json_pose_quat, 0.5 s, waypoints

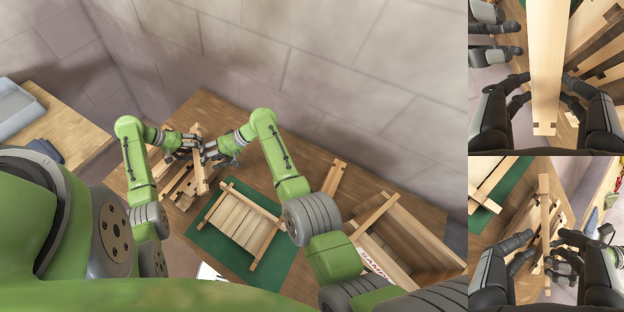R 437 185 156, -29 64 -71, -29 65 71, 37, tips 18 -27 146, 18 27 146, -18 26 147, -18 -27 146. L 485 256 123, 27 -64 -72, -28 66 -69, 44, tips 18 30 147, 18 -30 146, -18 -30 146, -18 30 146. Base. Head 13 60. Camera 97 16 838, 48 11 -87, 22 -97 0
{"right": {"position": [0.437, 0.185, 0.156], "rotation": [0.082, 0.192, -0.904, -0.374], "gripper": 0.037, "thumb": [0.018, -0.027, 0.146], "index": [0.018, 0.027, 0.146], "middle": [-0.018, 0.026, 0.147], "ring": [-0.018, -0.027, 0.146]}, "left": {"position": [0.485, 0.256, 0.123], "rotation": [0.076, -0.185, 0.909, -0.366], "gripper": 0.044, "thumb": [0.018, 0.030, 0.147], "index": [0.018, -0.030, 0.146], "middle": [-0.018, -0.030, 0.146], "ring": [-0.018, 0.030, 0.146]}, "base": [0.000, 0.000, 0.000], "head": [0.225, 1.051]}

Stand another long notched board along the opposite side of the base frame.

{"right": {"position": [0.438, 0.185, 0.155], "rotation": [0.081, 0.191, -0.904, -0.374], "gripper": 0.038, "middle": [-0.018, 0.027, 0.147]}, "left": {"position": [0.485, 0.254, 0.123], "rotation": [0.079, -0.189, 0.904, -0.375], "gripper": 0.029, "thumb": [0.018, 0.016, 0.143], "index": [0.018, -0.010, 0.141], "middle": [-0.018, -0.010, 0.141], "ring": [-0.018, 0.010, 0.141]}}
